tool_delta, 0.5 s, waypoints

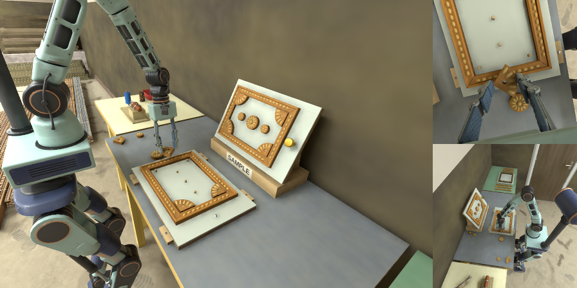R -185 484 825, 10 98 -15, -81 -1 -58, 53. Base. Camera 558, 2 49 87, 100 -4 0

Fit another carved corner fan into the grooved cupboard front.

R543443520513501427490 B500500500
